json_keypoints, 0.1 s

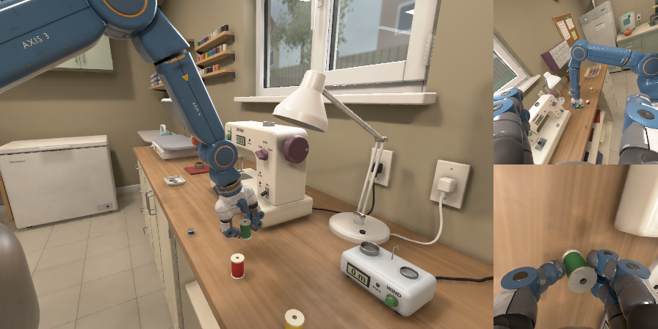R 440 -491 68, 27 -19 -94, 72 -61 33, 22, tips 0 -23 115, 16 21 116, -15 21 117. L 410 59 583, -27 -95 -16, -87 31 -38, 115, tips 0 72 116, 15 -71 117, -15 -71 117. Camera -104 -659 388, 93 27 -26, 28 -96 -1
{"right": {"points": [408.0, -468.5, 181.3, 425.1, -478.6, 61.1, 455.1, -503.8, 74.7], "thumb": [0.0, -23.1, 114.8], "index": [15.9, 21.3, 116.5], "middle": [-15.4, 20.8, 117.1]}, "left": {"points": [442.2, 173.3, 602.6, 351.1, 80.2, 558.2, 468.6, 38.4, 608.8], "thumb": [0.0, 72.0, 115.6], "index": [15.2, -70.7, 117.3], "middle": [-15.2, -70.7, 117.3]}}

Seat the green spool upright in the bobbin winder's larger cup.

{"right": {"points": [412.5, -440.0, 165.7, 432.9, -453.1, 47.4, 452.8, -469.5, 55.7], "thumb": [0.0, -18.2, 112.7], "index": [14.9, 18.1, 115.0], "middle": [-14.4, 17.3, 115.7]}, "left": {"points": [442.2, 173.5, 602.6, 351.1, 80.4, 558.1, 468.6, 38.6, 608.9]}}
